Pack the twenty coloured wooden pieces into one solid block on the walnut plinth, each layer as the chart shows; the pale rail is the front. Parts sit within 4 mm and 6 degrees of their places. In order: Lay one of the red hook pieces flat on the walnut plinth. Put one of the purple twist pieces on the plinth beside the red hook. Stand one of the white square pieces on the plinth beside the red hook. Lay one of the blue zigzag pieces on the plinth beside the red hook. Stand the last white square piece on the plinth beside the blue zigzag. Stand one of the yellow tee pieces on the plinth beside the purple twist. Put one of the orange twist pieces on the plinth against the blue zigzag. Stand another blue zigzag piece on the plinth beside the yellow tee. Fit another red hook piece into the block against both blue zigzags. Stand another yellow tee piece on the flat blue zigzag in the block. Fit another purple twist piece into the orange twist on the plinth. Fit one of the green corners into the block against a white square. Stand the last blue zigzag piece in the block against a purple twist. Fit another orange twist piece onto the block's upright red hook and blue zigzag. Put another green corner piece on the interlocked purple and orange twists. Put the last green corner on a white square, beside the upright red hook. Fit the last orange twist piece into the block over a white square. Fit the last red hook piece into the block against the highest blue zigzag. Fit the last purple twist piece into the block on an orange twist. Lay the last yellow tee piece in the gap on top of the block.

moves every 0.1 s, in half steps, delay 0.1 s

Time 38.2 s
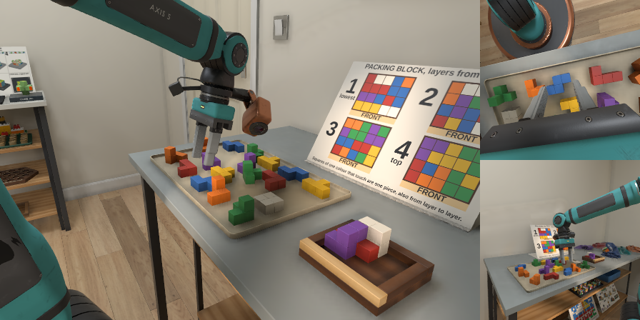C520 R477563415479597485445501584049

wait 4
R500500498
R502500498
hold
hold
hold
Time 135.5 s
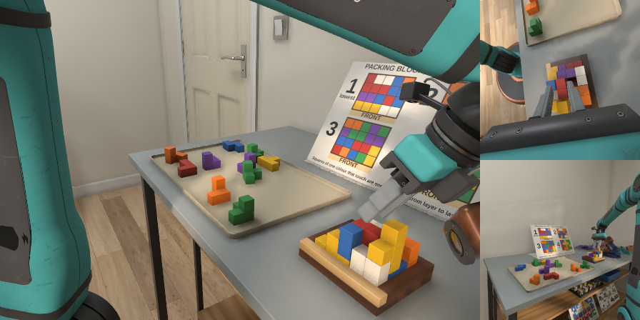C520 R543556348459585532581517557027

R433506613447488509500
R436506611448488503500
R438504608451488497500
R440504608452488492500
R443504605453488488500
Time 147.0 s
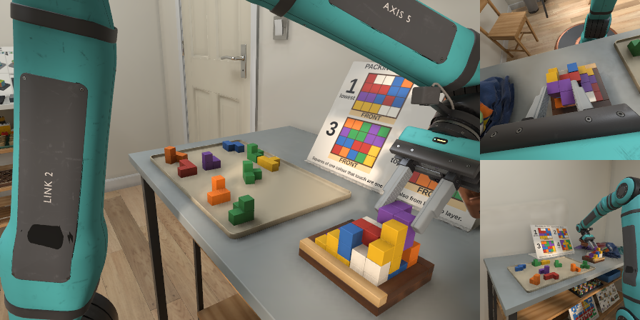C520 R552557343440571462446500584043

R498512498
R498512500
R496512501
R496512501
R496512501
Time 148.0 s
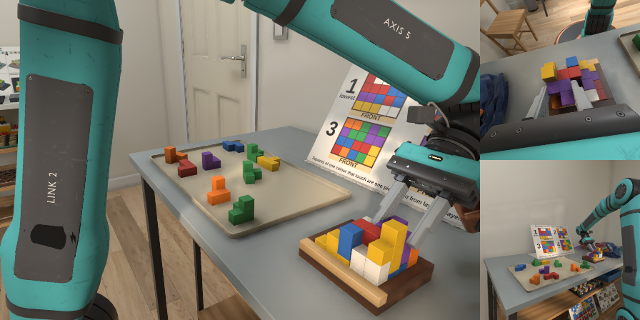C520 R551563343440571462446500584043

hold
R498498500500500500510
R498498500500500500506
hold
hold
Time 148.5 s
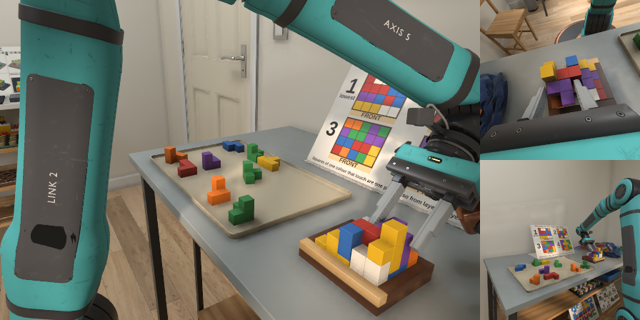C520 R552563343440571462446500584053

hold
hold
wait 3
R500492502
R507486507
R519472515
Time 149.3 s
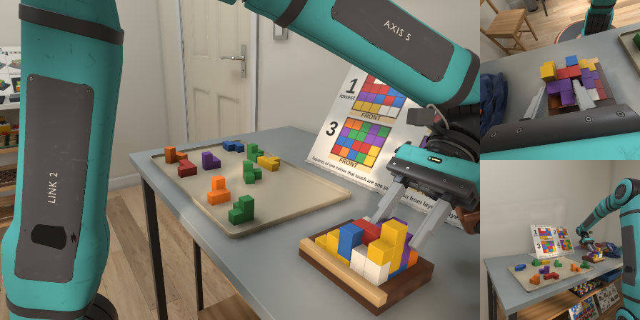C520 R552563343440571462446500584049

R527462526499498496500
R516462544496496489500
R497472562492494479500
R465488589489490461500
R442500612489486447500
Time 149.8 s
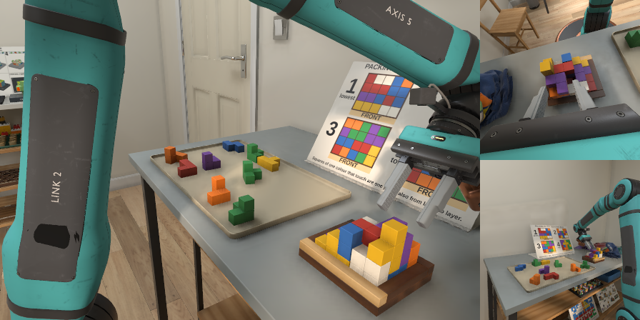C520 R555557350445573460445504583049

R426506633492484434500
R420508644498484429500
R420510648506484428500
R421510650514484430500
R421510652525484433500
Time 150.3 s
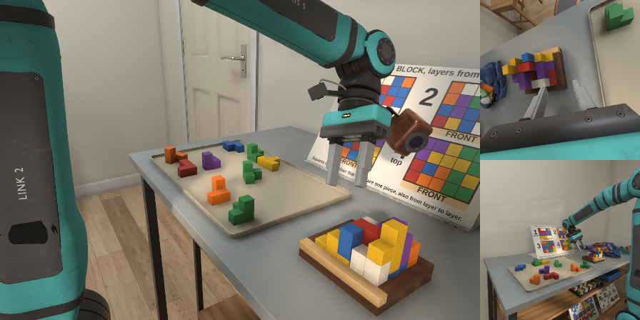C520 R542558376485586451445534576049

R421508652531484436500
R420506656540484440500
R417506661549484445500
R415506665556482451500
R412504668562480459500
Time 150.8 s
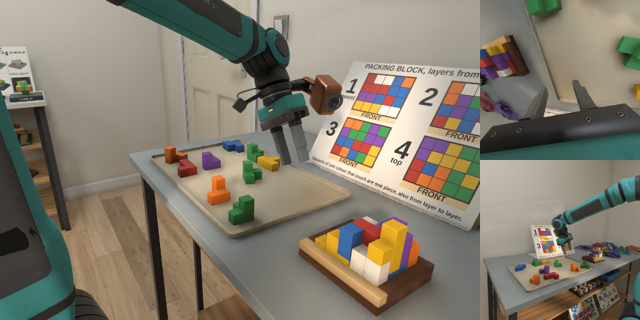C520 R526560409532590470454542578049

R410504668565476468500
R408502669569476476500
R411502654567476486500
R422500634560478494500
R442500596542482499500
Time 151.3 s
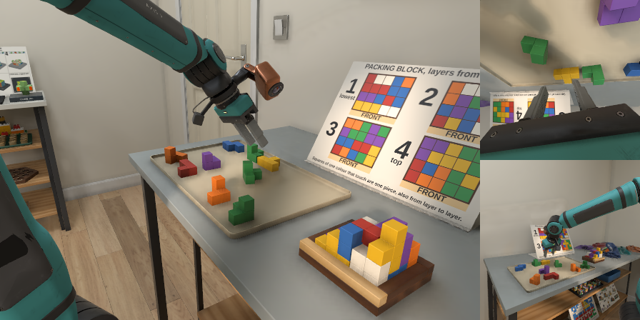C520 R508561444554582516450517585049

R464498559529488501500
R481500528514492502500
hold
hold
R500498500
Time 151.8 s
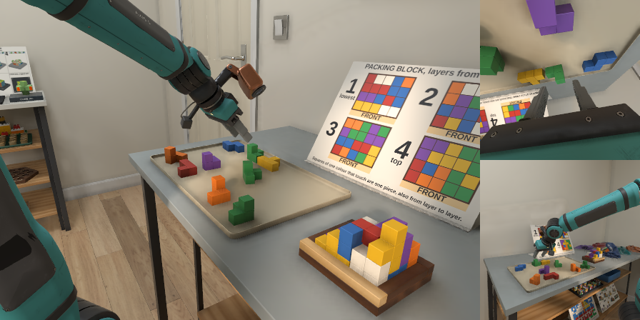C520 R500562457553577537442500582049

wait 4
R500498498
R501498496
hold
hold
hold
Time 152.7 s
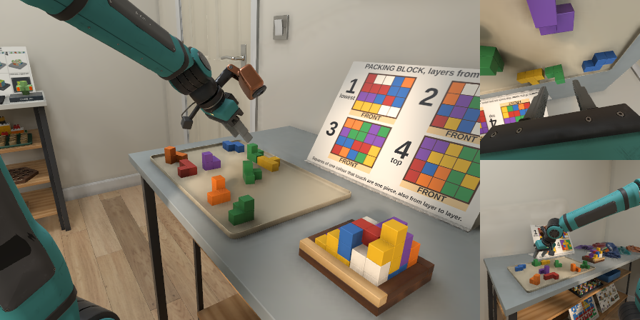C520 R500562457552577537442500581049

R500498500500500500480
R502502502
R509512506
R516524511
R525538518
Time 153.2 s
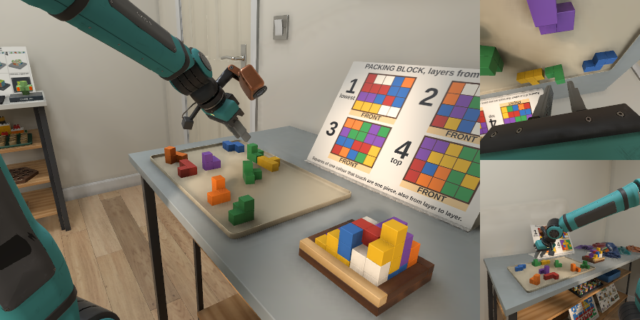C520 R501562457552577537442500581029

R530546521
R528540519
R521526513
R509510505
hold
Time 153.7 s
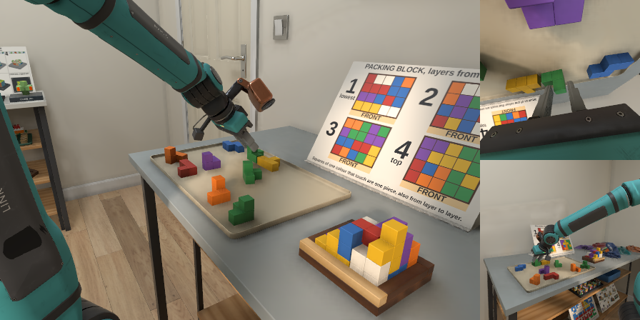C520 R507571461552577537442500581029

hold
hold
R500498500500500500471
hold
hold
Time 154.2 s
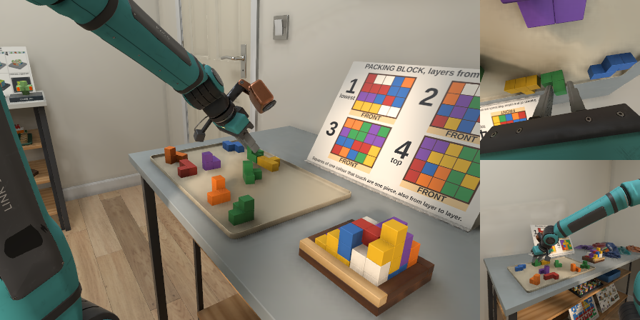C520 R507571461552577537442500582021

R500498498
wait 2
R500488498
R500476498
R500454498
R501438494498500498500
R506440479491496494500
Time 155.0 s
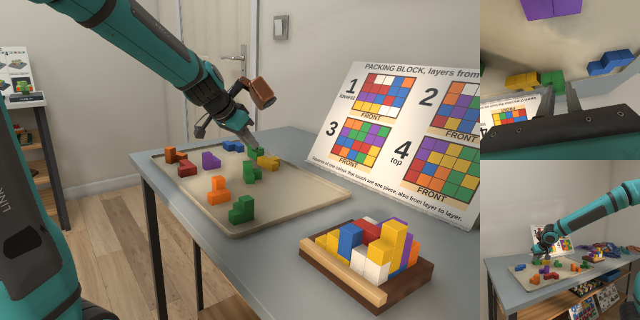C520 R507569461552577537442500581020

R515454459482492489500
R528470426464484482500
R538478396449476476500
R548482370433470475500
R554482355425468477500
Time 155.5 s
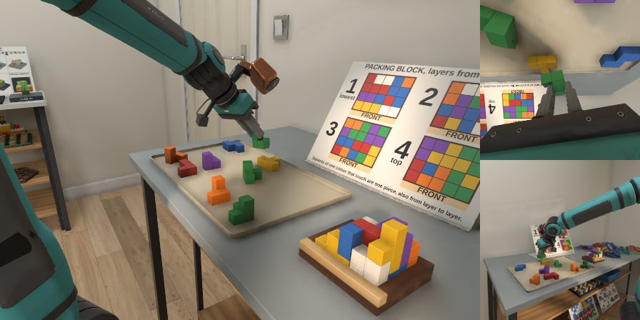C520 R511559451556578528436519575020

R556480348420468482500
R556480348418466486500
R555478348417466492500
R552480347414468499500
R552478347416468505500
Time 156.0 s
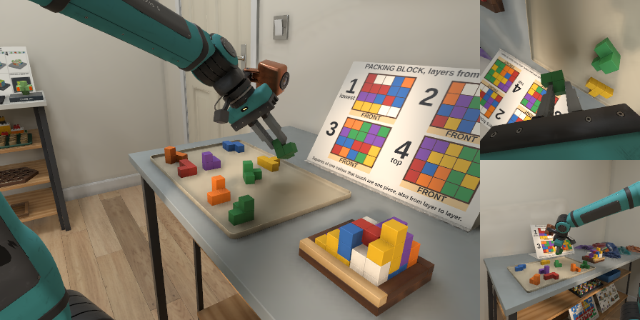C520 R522556421562578500427559535020

R552478347415470513500
R552478347416470521500
R550478347417472527500
R550478347420474532500
R549476349423476538500
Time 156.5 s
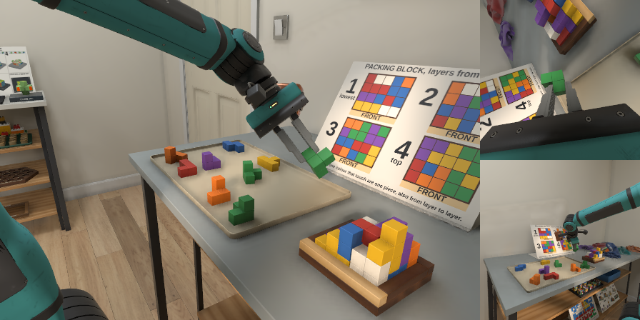C520 R533552389559574468419555480020

R545478354428478541500
R541478365435482544500
R532488391448486538500
R525496421462492529500
R514506453479496518500
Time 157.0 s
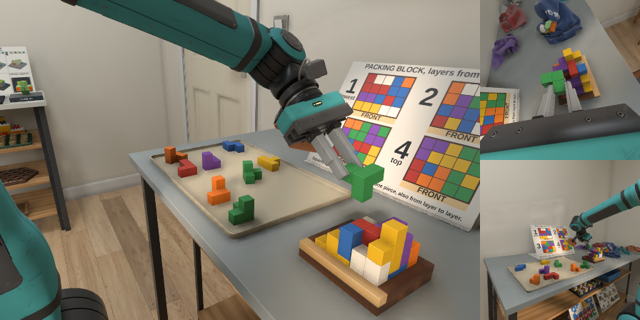C520 R543548360545567441415512449020

R506512477489498508500
R501512492
hold
R498502500500500500500
hold
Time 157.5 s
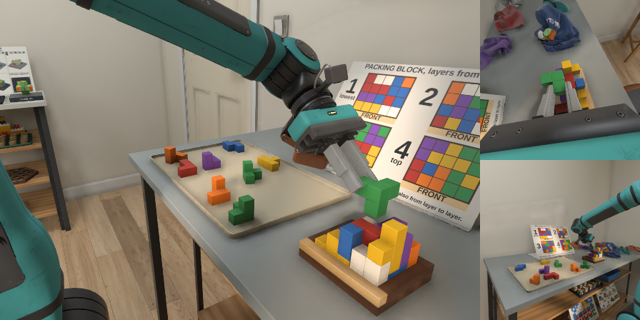C520 R544550354541564435416500446020

hold
hold
hold
R498502500
R498506500
R498510502
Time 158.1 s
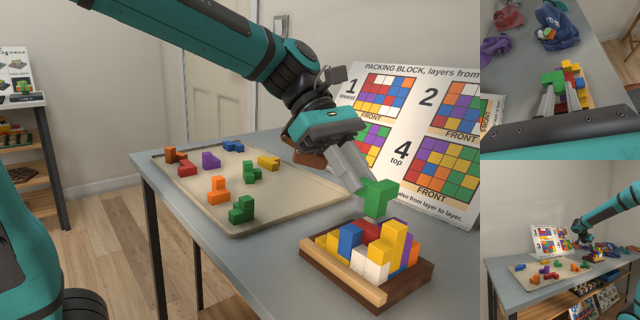C520 R544550354541564436416500446020

R498512500
R498512500
R498514498
R500512498
R500512498
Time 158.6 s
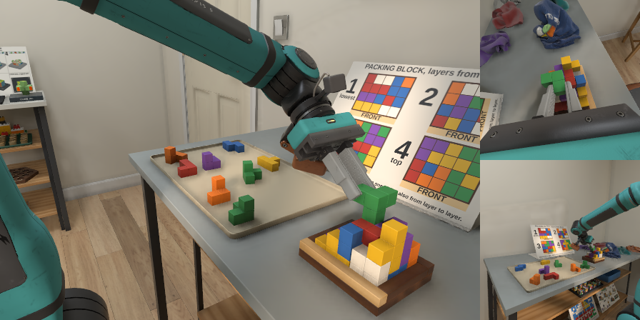C520 R544553355541564435416500446020

R500512498
R498514498
R498514498
R498514498
R498512498
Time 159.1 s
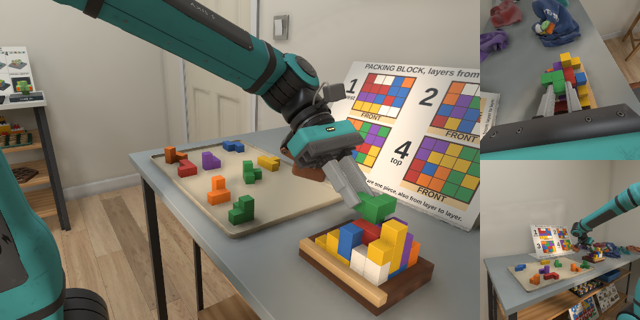C520 R545556354541564435416500446020

R498512498
R498512498
R500512498
R500512498
R500512498
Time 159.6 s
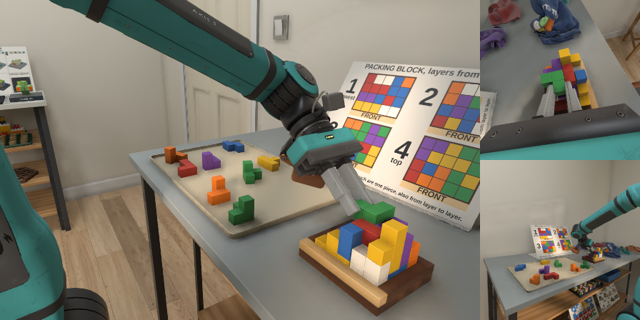C520 R544560354541564435416500446020

R498512498
R498514498
R498512500
R498510500
hold
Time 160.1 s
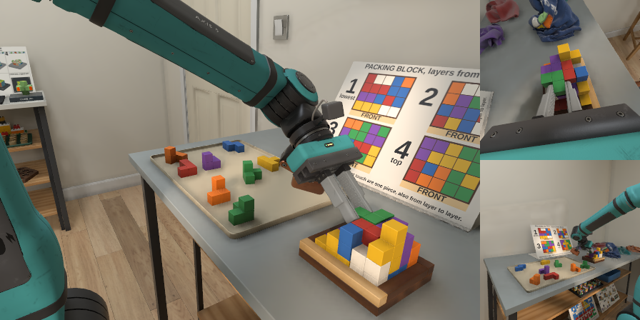C520 R545563354541564435416500446020

hold
hold
R500500498500500500510
R500500498500500500507
hold
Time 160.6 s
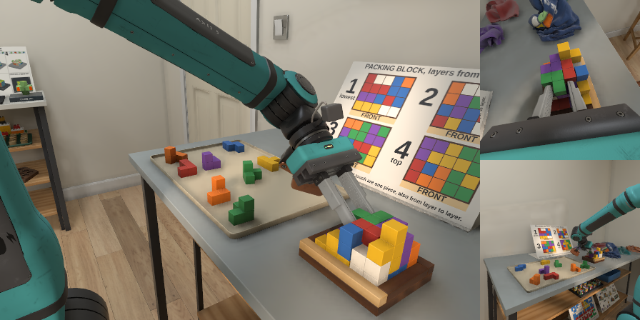C520 R545563354541564435416500446030

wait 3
R495492505
R490486512
R482478524502500502500
R476476537507500503500
R470484560516500509500
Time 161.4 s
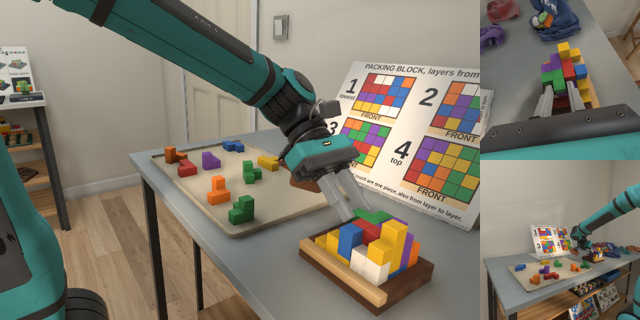C520 R544562356541564436416500446027

R464498585527502518500
R456510619541502527500
R444518646553504535500
R438520667562504540500
R432520679566504541500
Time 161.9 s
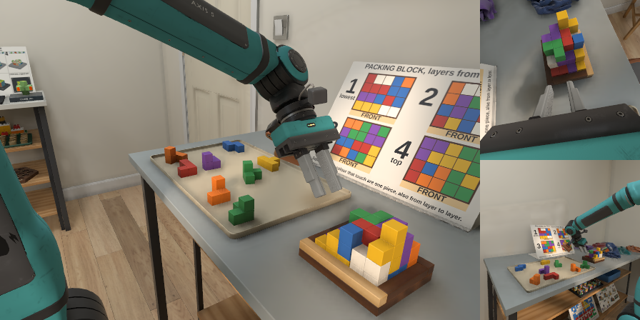C520 R536562375531581450415500447027

R433520682568504541500
R431518685570504542500
R431514685570506542500
R431512685570506542500
R433508684572504540500
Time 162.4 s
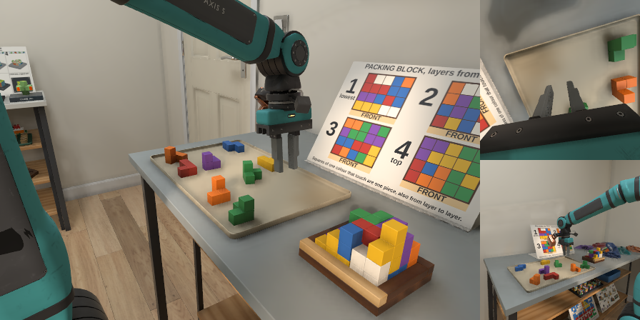C520 R522566413503600493414500449027

R433506682572504540500
R433504682572504538500
R436502676570506538500
R445500658563504534500
R454498632552504527500
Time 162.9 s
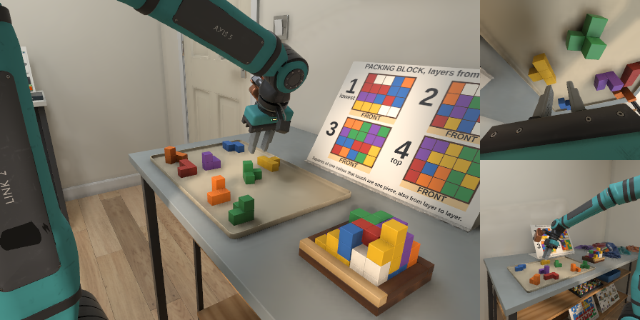C520 R508568451477588541412500452027

R469498591536502518500
R479498554522502512500
hold
hold
hold
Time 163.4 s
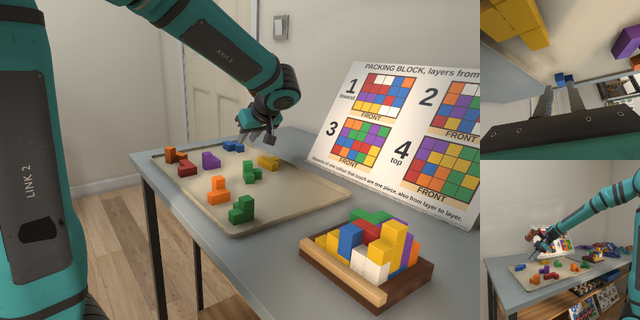C520 R502568470467572562412500453027

R500498500502500500500
hold
hold
R498498498
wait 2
R498498498
hold
R498498498
hold
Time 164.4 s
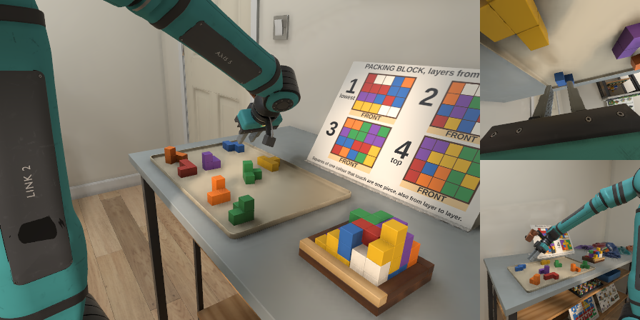C520 R501568470467571563411500453027

hold
R495504505
R490514512
R482532527
R479544540
R479542540
R483530529
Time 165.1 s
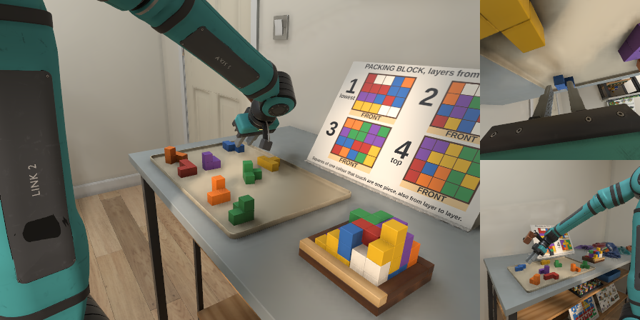C520 R499572474467571563412500453027

R488514514
hold
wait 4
R502498498
R502498500
hold
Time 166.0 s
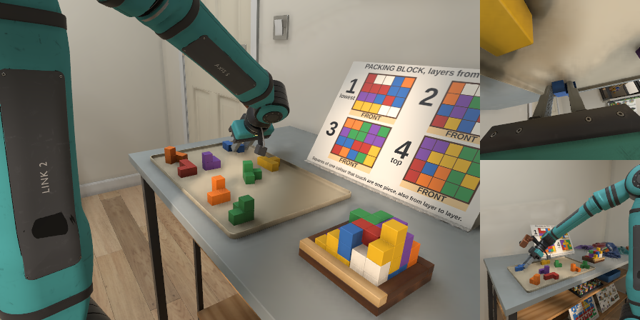C520 R497577478467571563411500453027

hold
hold
R500498498500500500473
hold
hold
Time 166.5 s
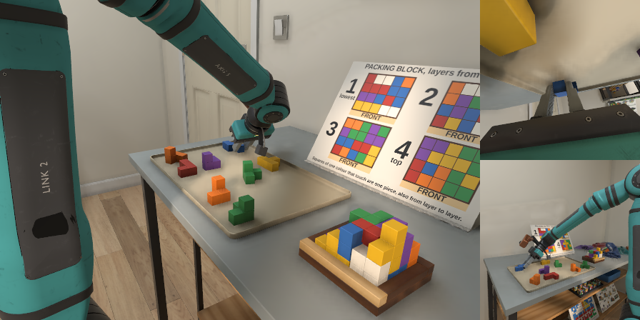C520 R497577478467571563411500453021

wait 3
R500488498
R499476496
R505452485495506497500
R513434467489512496500
R528434430478522490500
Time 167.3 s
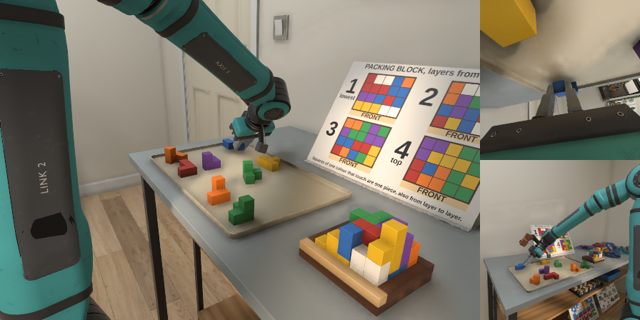C520 R498574478468571562411500454020

R542450395467532487500
R557466362456544483500
R564472343447552485500
R567474330441556486500
R568474323437558491500
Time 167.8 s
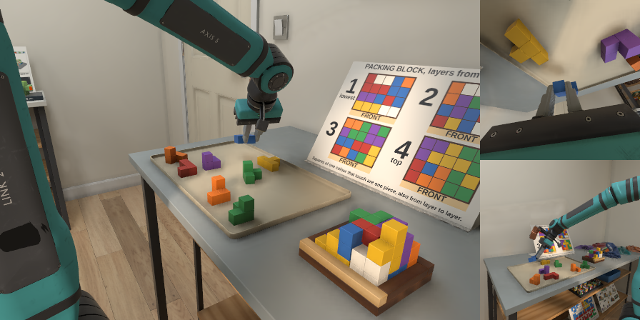C520 R507564456487586549403499476020

R566474322434558495500
R564472320433558502500
R559470319434558508500
R558470319435558513500
R556468320438558519500
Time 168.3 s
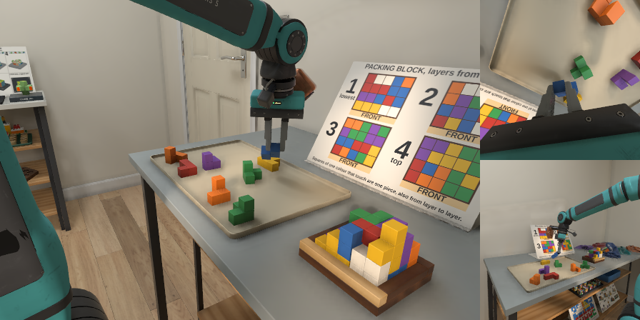C520 R520558420500600509402499519020

R552466322439558523500
R550464325440558529500
R546464325443556534500
R545462330446556540500
R542462336450554541500
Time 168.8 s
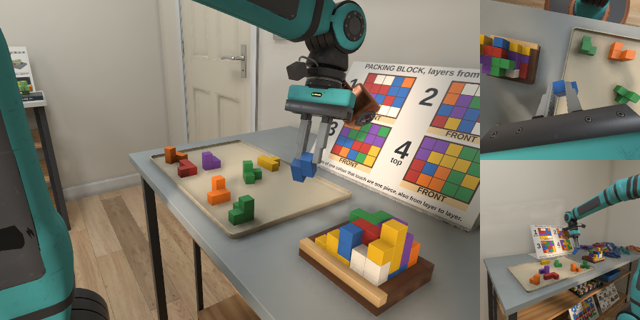C520 R530552386482595475416499555020

R537464355458550540500
R531470379468542536500
R520478417478528526500
R512486451487516517500
R502492479
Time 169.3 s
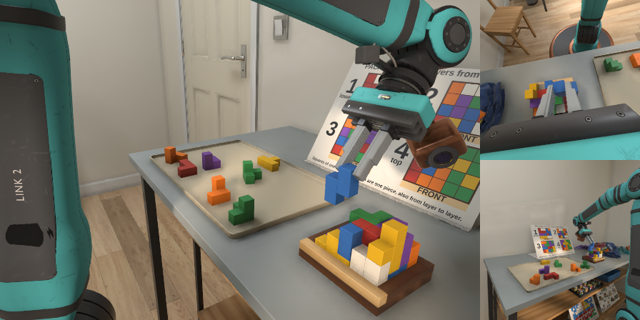C520 R539545354444574462444500583020

hold
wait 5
R496498501
hold
hold
R496500501
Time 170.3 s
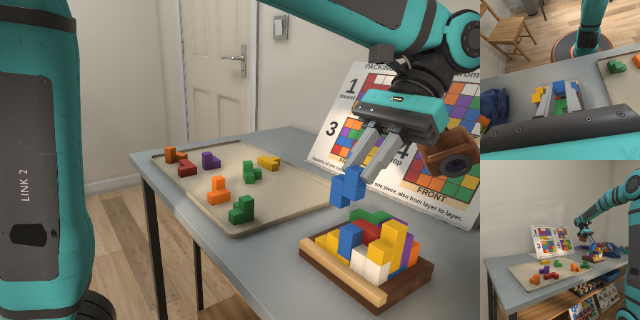C520 R539544351441571462446500584020

R496506501
R494510501
R496512501
R496512501
R498510500
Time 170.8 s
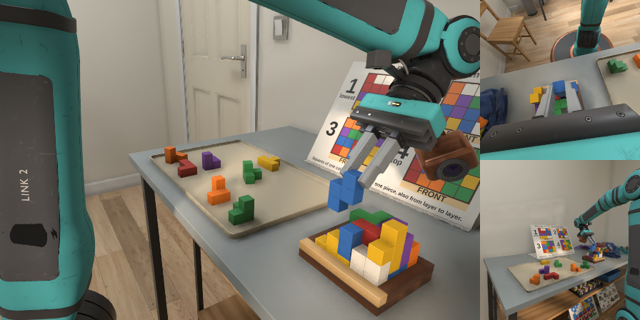C520 R539546352441571462446500584020

R496512501
R498512500
R498512500
R498512500
R498512500
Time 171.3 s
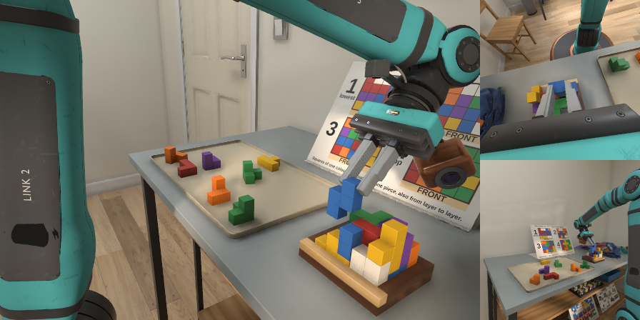C520 R539549352441571462446500584020

R496512501
R498512500
R496512499
R498512498
R498512498
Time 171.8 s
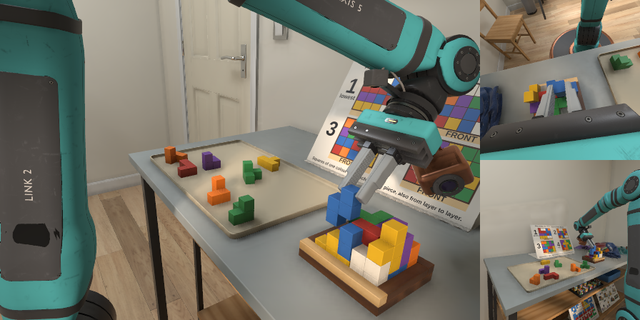C520 R539552352441571462446500584020

R500512500
R500512500
R498512500
R498512500
R498512500
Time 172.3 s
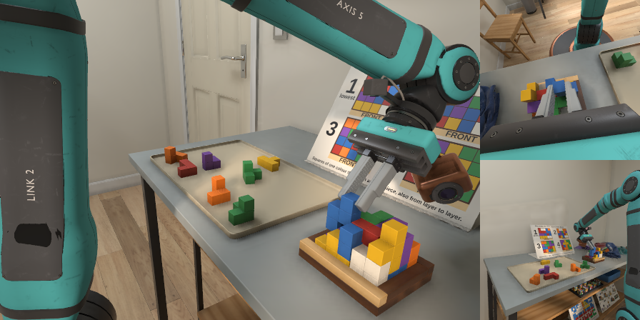C520 R539555352441571462446500584020

R498510500
R498508500
hold
hold
hold
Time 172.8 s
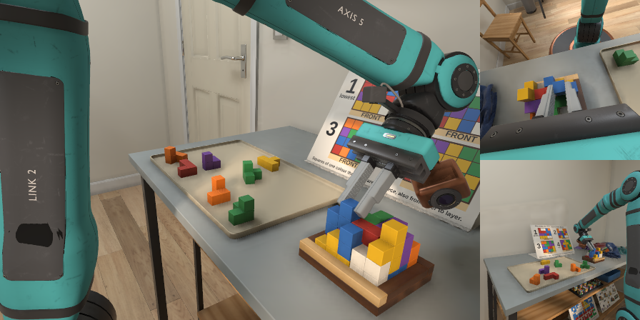C520 R539558352441571462446500584020

R498498498500500500510
R498498498500500500507
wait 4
R503492504
R507486507
R519472515
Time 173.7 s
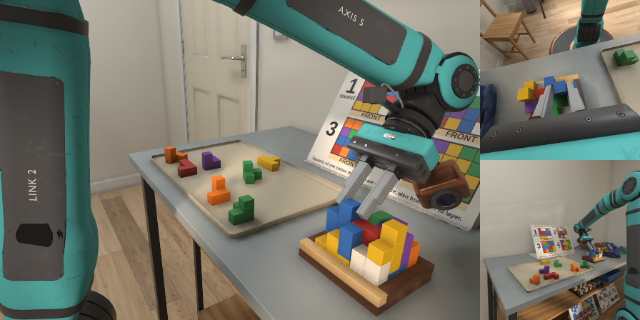C520 R539558352441571462446500584027

R523462524500502498500
R511462541505508493500
R488474557509514484500
R449490578515522471500
R416504600519530460500
